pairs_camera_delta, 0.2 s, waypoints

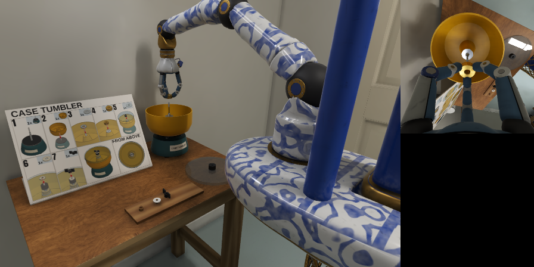R -133 -166 1101, -2 93 37, 51 32 -80, 24, tips 0 -20 145, 17 10 146, -17 10 146. Base. Camera 510, 3 -93 -36

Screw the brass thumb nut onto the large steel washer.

position x=-1 y=+19 z=+7 grip=-15 thumb thumb_x=+0 thumb_y=+16 thumb_z=-7 index index_x=-21 index_y=-12 index_z=-12 middle middle_x=+21 middle_y=-14 middle_z=-14 | base forward=+0 left=+0 turn_left=+0.0
